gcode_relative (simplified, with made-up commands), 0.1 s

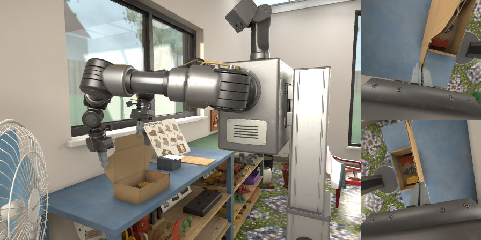R 637 -33 266, 0 27 -96, 100 0 0, 2. L 638 188 166, 0 -23 -97, -100 0 0, 2. Base. Camera -152 871 447, 52 -85 -10, -86 -52 -1

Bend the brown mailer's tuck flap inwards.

T1 G91 G1 X-3.0 Y0.1 Z-1.0 A-0.2 B-3.2 C0.0 S0.2
T2 G91 G1 X0.0 Y0.0 Z0.0 A0.0 B0.0 C0.0 S0.3
